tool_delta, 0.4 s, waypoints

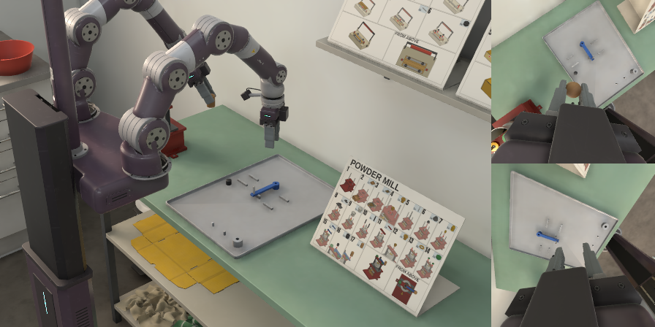R 82 1133 1986, 1 100 1, -32 1 -95, 38. L -114 1115 2237, 47 88 -5, -10 0 -99, 27. Base. Camera 2276, 0 52 85, 100 0 0

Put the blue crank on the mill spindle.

R488436576503519459503 L500500500500500500473
